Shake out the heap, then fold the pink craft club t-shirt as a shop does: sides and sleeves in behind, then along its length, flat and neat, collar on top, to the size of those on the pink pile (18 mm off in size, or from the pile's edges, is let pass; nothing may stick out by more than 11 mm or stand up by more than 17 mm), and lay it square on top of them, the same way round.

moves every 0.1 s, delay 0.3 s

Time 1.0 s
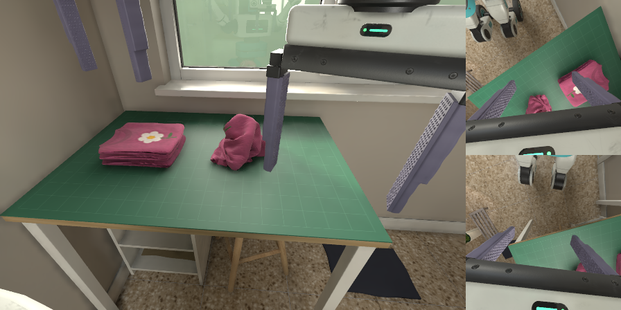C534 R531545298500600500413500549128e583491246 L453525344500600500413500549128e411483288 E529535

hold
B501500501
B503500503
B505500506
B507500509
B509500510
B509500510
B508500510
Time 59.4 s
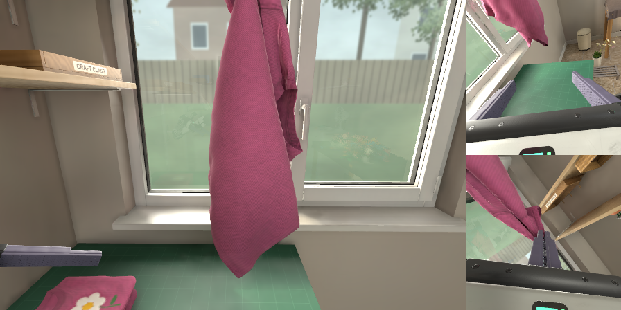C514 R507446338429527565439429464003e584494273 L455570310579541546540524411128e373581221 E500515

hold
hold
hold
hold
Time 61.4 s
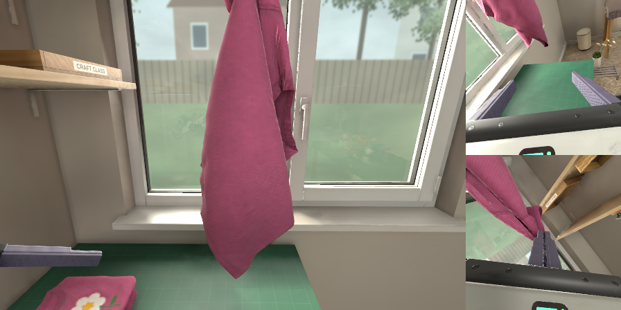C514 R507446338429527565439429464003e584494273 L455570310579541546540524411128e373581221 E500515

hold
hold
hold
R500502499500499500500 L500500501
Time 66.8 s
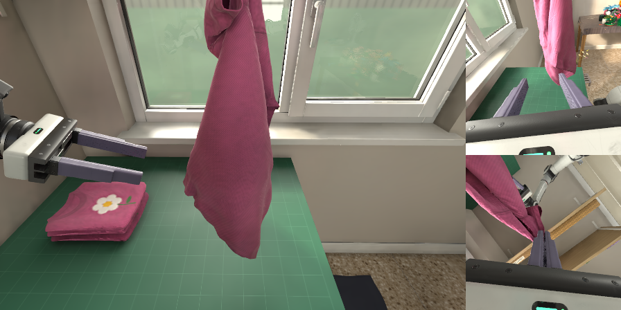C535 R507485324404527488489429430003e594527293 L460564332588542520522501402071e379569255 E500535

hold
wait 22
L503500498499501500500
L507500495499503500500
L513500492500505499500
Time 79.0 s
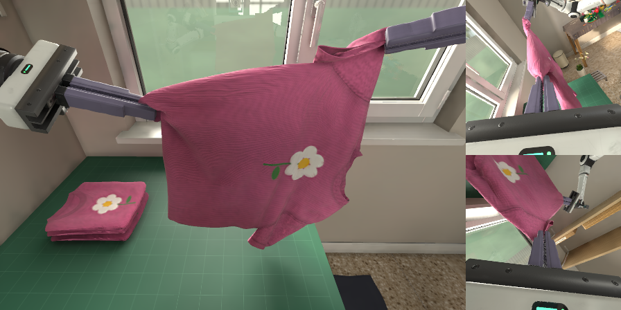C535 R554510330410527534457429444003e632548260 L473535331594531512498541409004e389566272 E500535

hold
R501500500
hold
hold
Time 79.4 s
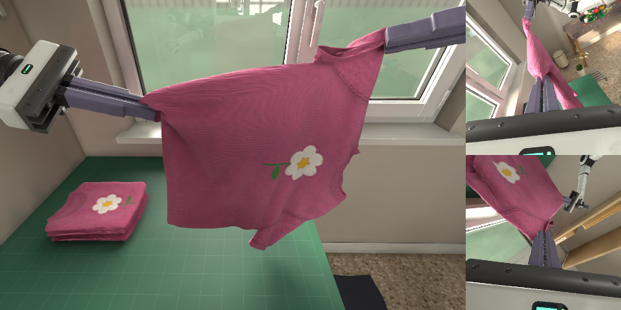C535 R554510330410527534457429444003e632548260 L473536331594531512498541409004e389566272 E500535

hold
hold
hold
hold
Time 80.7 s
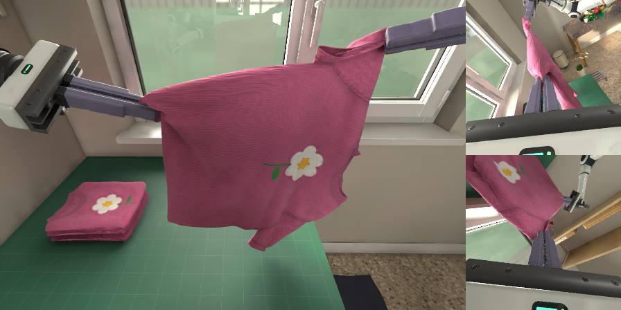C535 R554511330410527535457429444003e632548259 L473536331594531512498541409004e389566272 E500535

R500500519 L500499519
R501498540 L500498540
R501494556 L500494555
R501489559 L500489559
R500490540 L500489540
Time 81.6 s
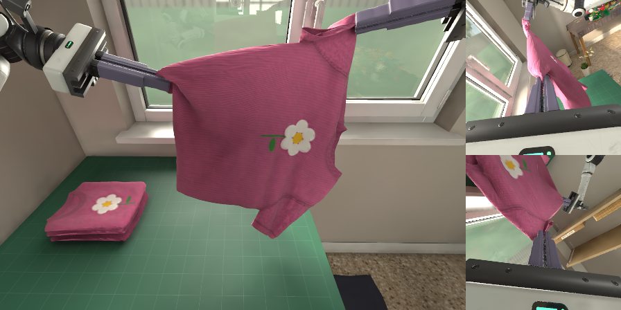C535 R554507355410527534457429444003e618541278 L473532355595531511498541409004e403555287 E500535

R499508457 L500507458
R499503487 L500502487
R501497523 L500497523
R501491550 L500491550
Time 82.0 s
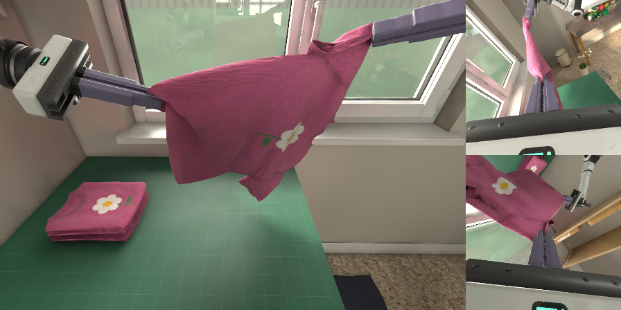C534 R554510336411527536456430444003e630548264 L473535337594531513499542409004e391565276 E500535

R500489558 L500489558
R500493537 L500493537
R501498508 L500498508
R502502473 L499502474
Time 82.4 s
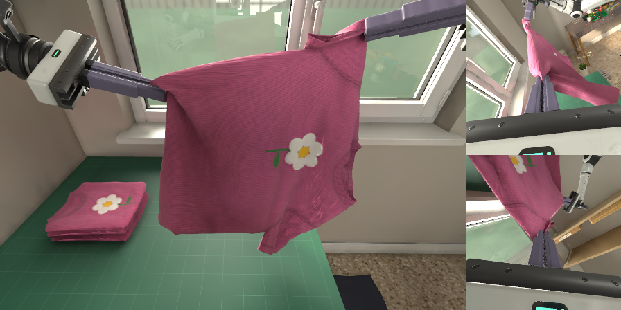C535 R554507352410527533458429444003e620543277 L473532352595530510497540409004e401557285 E500535

R502506448 L499507449e467525468
R500507450 L499507450
R499504473 L500503473
L500501494
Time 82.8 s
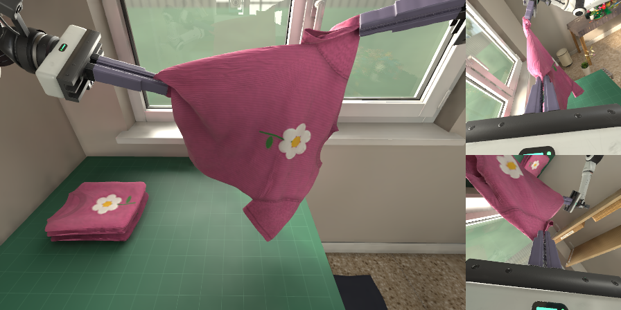C535 R554508344411527536456429444003e625546270 L473533345594531513499541409004e396561280 E500535

hold
hold
hold
hold
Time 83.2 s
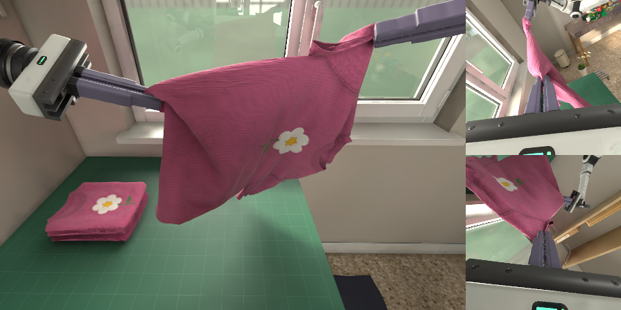C535 R554510338410527535457429444003e628548266 L473534338595531512498541409004e392563276 E500535

hold
hold
R501499500
hold
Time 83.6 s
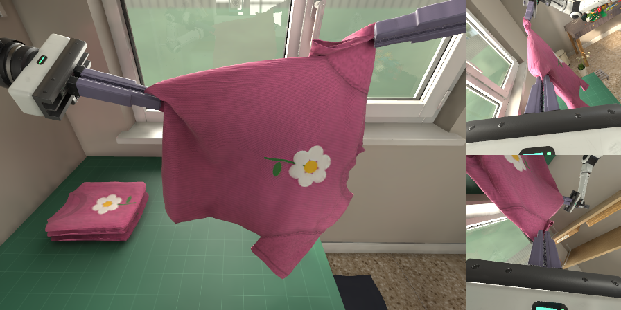C535 R554510338410527535457429444003e628547266 L473534338594531512498541409004e392563276 E500535

R501500500
hold
hold
hold
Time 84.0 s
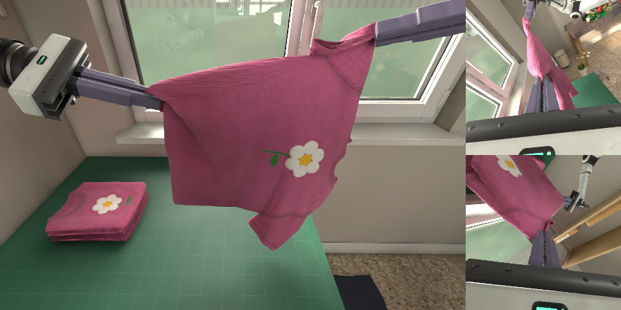C535 R554509338410527535457429444003e628547266 L473534338594531512498541409004e392563276 E500535

hold
hold
hold
R500500503 L499500503
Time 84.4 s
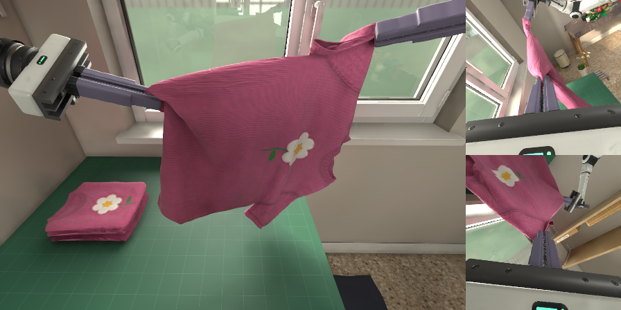C535 R554509338410527535457429444003e628547266 L473534338594531512498541409004e392563276 E500535

R500500507500501500500 L499500506500499500500
R499500511500503500500 L499501511500497500500
R499500515500505500500e499496502 L498501515501496500500
R498500520500506500500 L498501520501495500500
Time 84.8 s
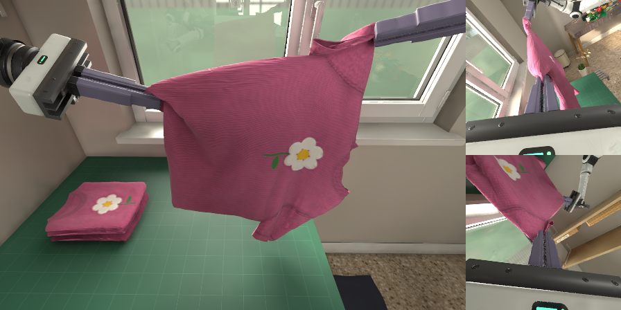C535 R554509339410527535457429444003e627547267 L473534339594531512499541409004e393563277 E500535

R498501524500506500500 L498501524500494500500
R497502527500506500500 L498501527500493500500
R497501528500507500500 L497501528500493500500
R497500528500508500500 L497501528500493500500
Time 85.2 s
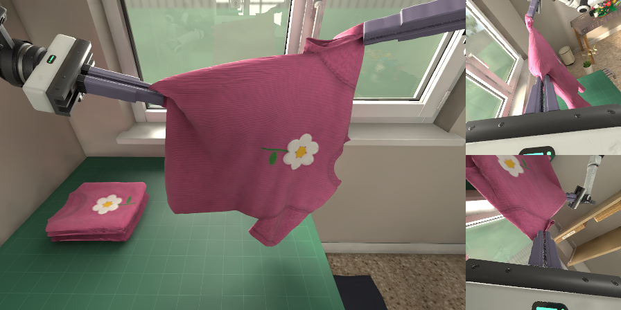C535 R553510347413527542453429448003e626546270 L472535348593531519505541409004e394562279 E500535

R498501528500508500500 L497500528501492500500
R498501528501507500500 L496501528501492500500
R498501528501507500500 L496501527500493500500
R497501528500508500500 L497501528500493500500
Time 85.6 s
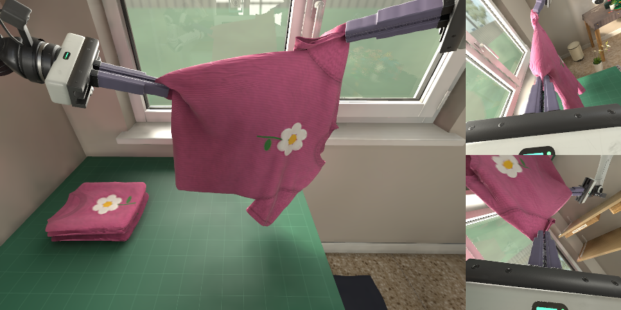C535 R552511360418527550448429453003e622545274 L471535360591531529514541410004e397560282 E500535

R497501527500508500500 L497501528500493500500
R498501527500507500500 L497501528501492499500
R498502528500507500500 L497501528501492500500
R498501528500508500500 L497501528500493500500
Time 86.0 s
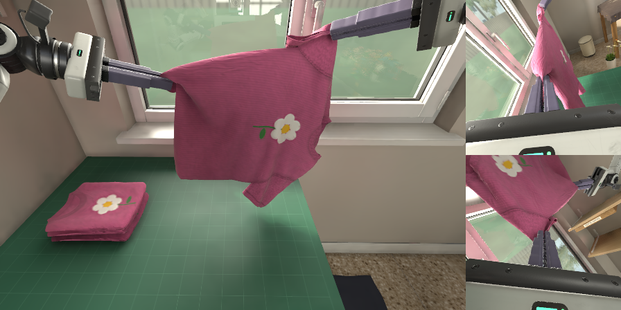C535 R551511372424527559443429458003e618543279 L470536372588531537523541412004e401558286 E500535

R498501527500508500500 L496501527500493500500
R498500526501507500500 L496501526500493500500
R498501525501506500500 L496501525500493500500
R499501521500506500500 L497500522501494500500
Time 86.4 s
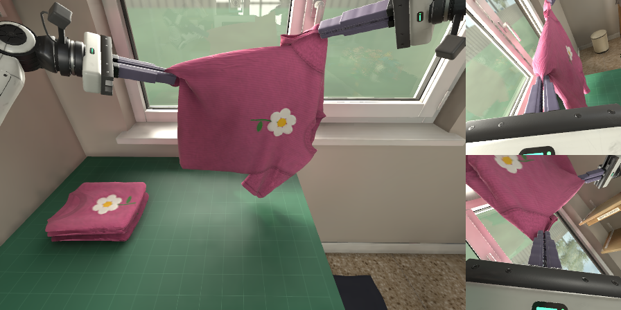C535 R550512384430527566439429465003e612541284 L468537384583531546532541415004e405555289 E500535

R499500517500505500500 L498500517501495500500
R499500512500504500500 L498500512500496500500
R500500508 L499500508
R500500504 L500501504500499500500
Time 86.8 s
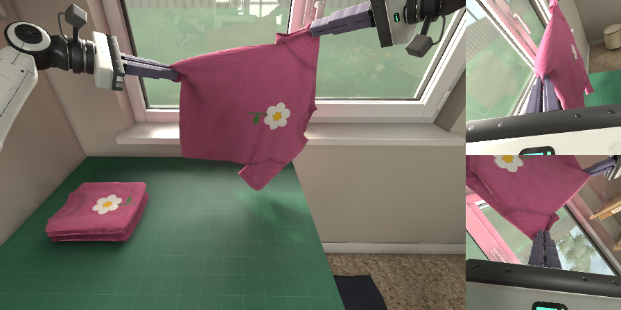C535 R549512393435527571436429469003e607539287 L467537393579530553539542418004e409552292 E500535

L500500501500499500500
hold
hold
hold
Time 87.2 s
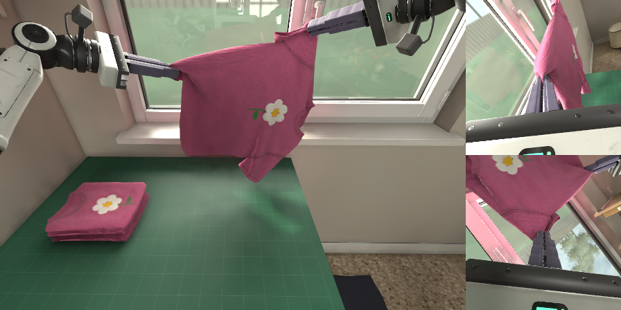C535 R548512396437527573436429470003e606539288 L467537396578531555541541419004e410551292 E500535

hold
hold
hold
hold
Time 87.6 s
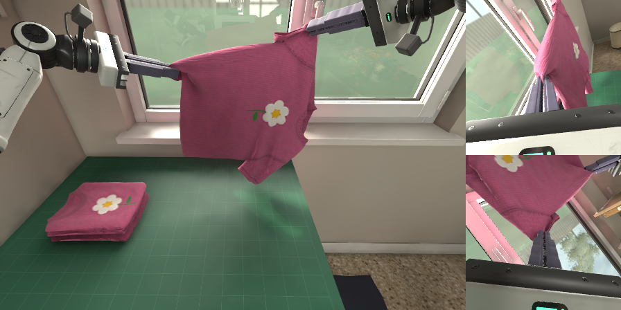C535 R548512395437527573436429470003e606539288 L467537396578531555541541419004e410551292 E500535

hold
hold
hold
hold
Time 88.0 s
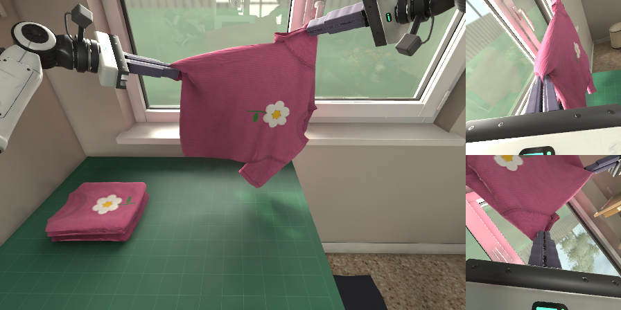C535 R548512395437527573436429470003e606539288 L467537396578531555541541419004e410551292 E500535

hold
hold
hold
hold
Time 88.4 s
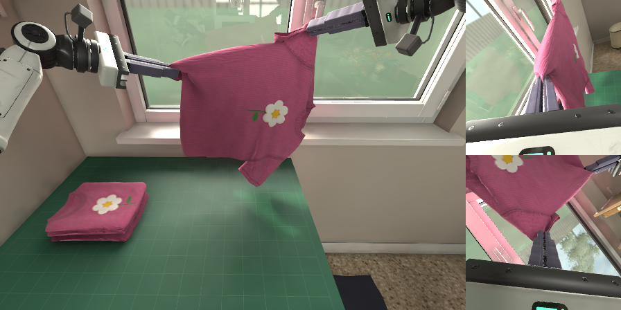C535 R548512395437527573436429470003e606539288 L467537396578531555541541419004e410551292 E500535

hold
hold
hold
hold
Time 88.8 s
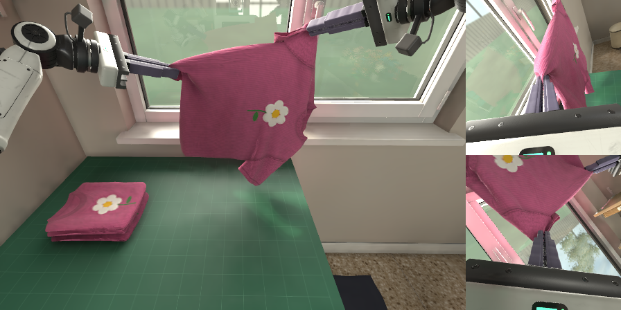C535 R548512395437527573436429470003e606539288 L467537396578531555541541419004e410551292 E500535

hold
R500501498 L499501498
R499503495 L498503496
R498506493 L497506493
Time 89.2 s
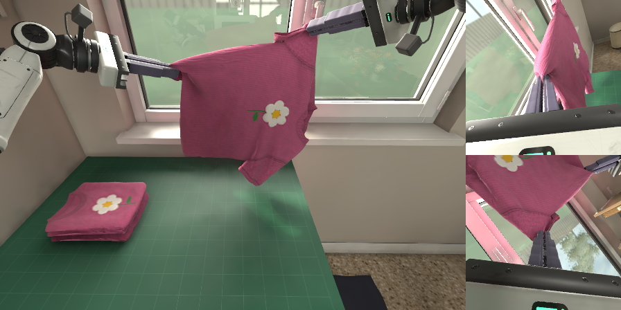C535 R548512395437527573436429470003e606539288 L467537396578531555541541419004e410551292 E500535

R498508490 L497508490
R497510487 L496510487
R496513484 L496512484
R495515482 L495515482e482517484
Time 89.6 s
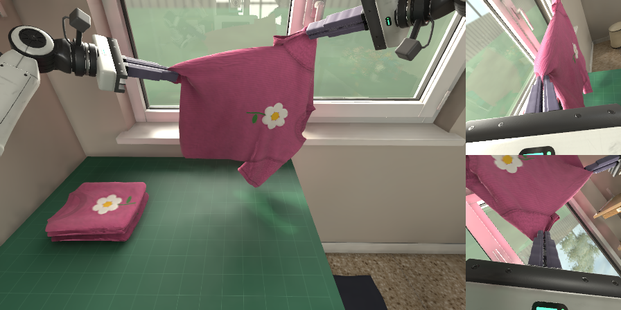C535 R548514393437527573436429471003e608540287 L466539393578531555541541419004e409553291 E500535

R495517480 L495517480e480517481
R495518479 L495518479501501500500
R496518479499499500500 L495518479502502502500
R496518479498497499500 L496518479505504505500
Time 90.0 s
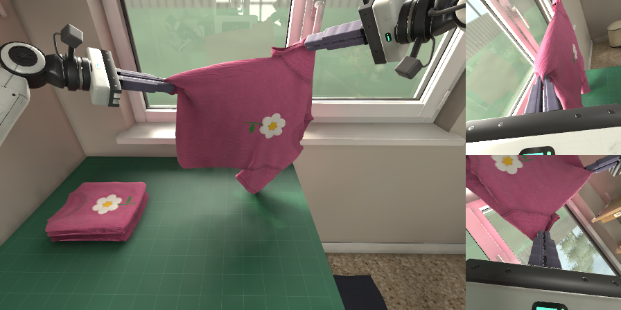C535 R546521385437527573436429471003e615546281 L464546385578531555541541419004e400562283 E500535

R496519479497495499500 L497519479507507508500
R496519479497495499500 L496519479508508509500
R496520479497495499500 L496520479509508510500
R496520479497495499500 L497520478510508510500
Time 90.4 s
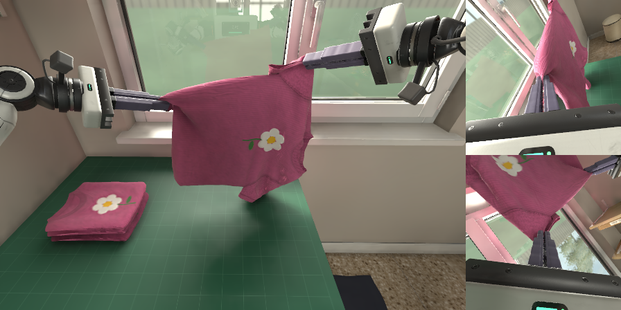C535 R544529376434529570436429470003e621551275 L462554376579532553533550420004e394568276 E500535

R496520479497495499500 L497520479509508510500
R496520479497495499500e510503486 L496520479509507510500
R497521479496495500500 L497521479509507510500
R497521479496495500500 L497521479509508510500
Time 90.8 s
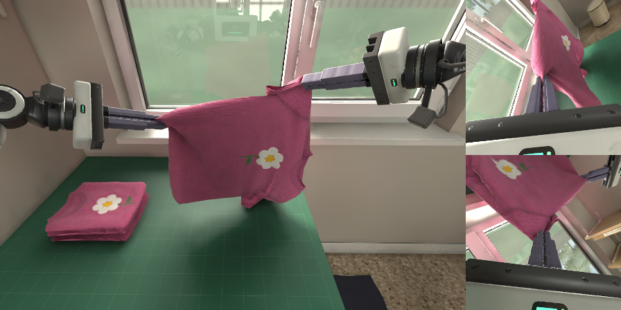C535 R542537368431532565437429468003e624553271 L461561368579536549518563424004e391571271 E500535

R497521480497495499500 L497521480509508510500
R497521480497495499500 L497521480509508510500
R498521480497495499500 L497521480508508510500
R498520481497495499500 L498520482508507509500
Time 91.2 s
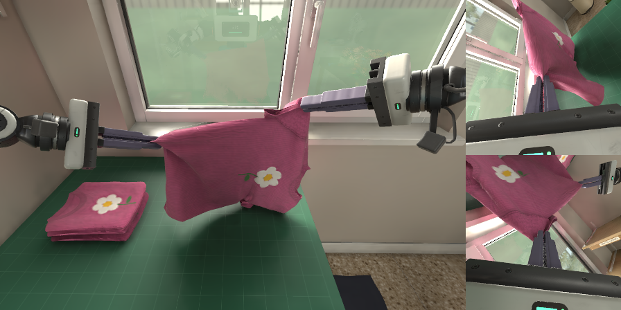C535 R540547357426536557440427467003e628556263 L459571357578542546498575434004e385574262 E500535

R499518483497495499500 L498518484507506508500
R499515487 L498515486506505507500
R500512490498498500500 L498512489504504506500
R500509492498498500500 L499509492503504504500
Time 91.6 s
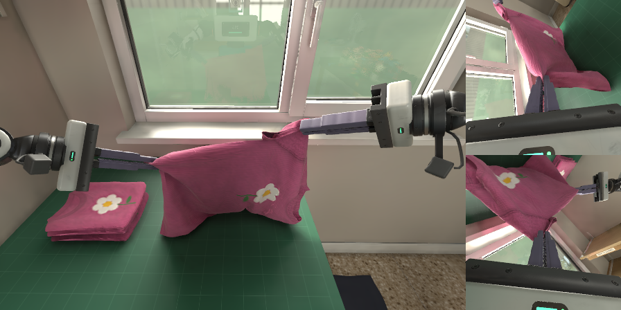C535 R540555350423539550441427466003e631557259 L459579350577547544483581444004e383575257 E500535

R500506495499498499500 L500506495502503503500
R500503497 L500503497
R500501499
hold
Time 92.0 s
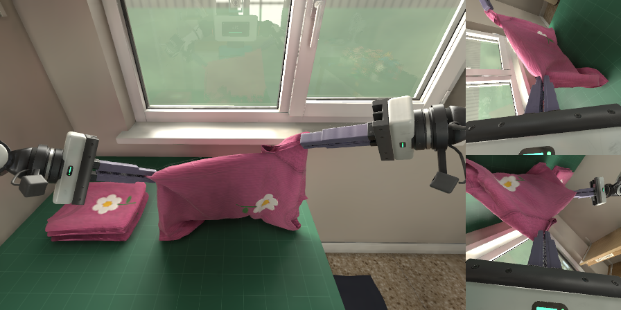C535 R540559346421541546442426466003e632558256 L458584346576550542473582450004e380576252 E500535

hold
L500500500501500500500
hold
hold
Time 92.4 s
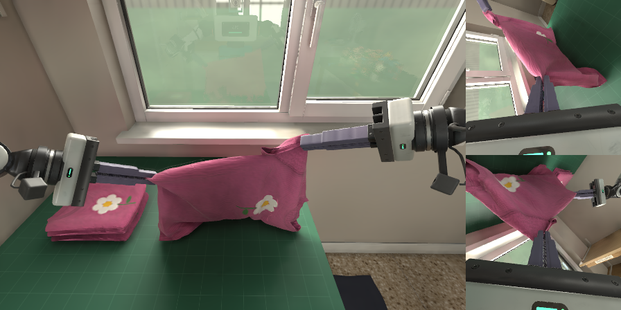C535 R540560345421541546442427465003e632558256 L458584346576551542472582450004e380575252 E500535

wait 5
R500498501 L500497502
R501495503 L500493504
R501492507 L500488506
R501489509 L501484508
